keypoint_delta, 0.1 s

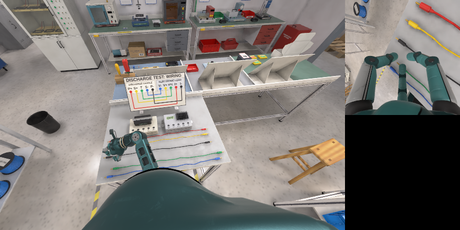R -351 715 256, -54 84 -8, 83 54 13, 24, tips 0 -21 153, 17 10 152, -17 10 152. Base. Camera 791, 0 79 61, 100 0 0

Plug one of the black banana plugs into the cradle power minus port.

R492508501496498499504503501i501500501m499500501 B500500500
